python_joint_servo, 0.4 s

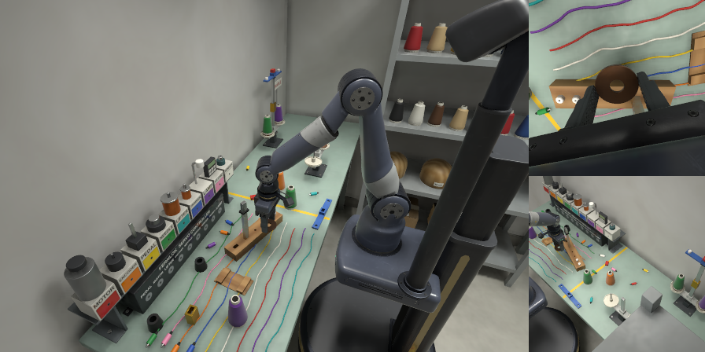R joints -17 27 104 1 49 17, 417 113 123, 0 1 -100, -1 100 1, 57. Torso joints 437. Base. Camera 125 785 830, 34 -75 -57, -92 -40 -2
arm.servo_j([-0.300, 0.474, 1.813, 0.009, 0.850, 0.288])
arm.gripper.move(0.057)
torso.move(0.437)
base.move(0.000, 0.000, 0.000)

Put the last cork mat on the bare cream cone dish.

arm.servo_j([-0.027, 0.372, 1.862, 0.000, 0.906, 0.022])
arm.gripper.move(0.051)
